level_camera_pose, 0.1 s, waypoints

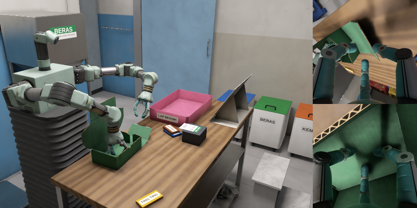R -210 799 1224, 3 100 0, -100 3 -6, 41, tips 0 -31 146, 24 13 144, -24 13 144. L -89 699 1520, -24 85 -47, 38 53 76, 36, tips 0 26 147, 23 -13 147, -22 -13 147. Base. Camera 1664, 0 38 93, 100 -1 0
R447700556503600500400503494041t500500500i500500500m500500500 L478675630476585453538553576036t500500500i500500500m500500500 B500500500

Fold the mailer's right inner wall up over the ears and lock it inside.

R448700556503600500400503494075t500488504i516511505m484510505 L478675630476585453538552576036
